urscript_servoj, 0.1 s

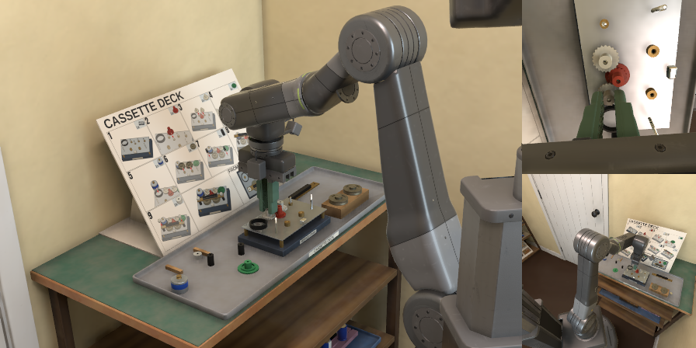R joints -40 27 83 0 69 -99, 463 255 869, 1 0 -100, -66 -75 -1, 12. Torso joints 277. Base. Camera -882 353 1531, 91 -6 -40, -8 -100 -4
servoj([-0.7020, 0.4664, 1.4566, -0.0023, 1.2108, -1.7195])
rq_move(228)
set_torso([0.277])
set_base([0.000, 0.000, 0.0000])

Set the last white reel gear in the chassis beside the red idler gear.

servoj([-0.6994, 0.4701, 1.4519, 0.0038, 1.2194, -1.7242])
rq_move(193)
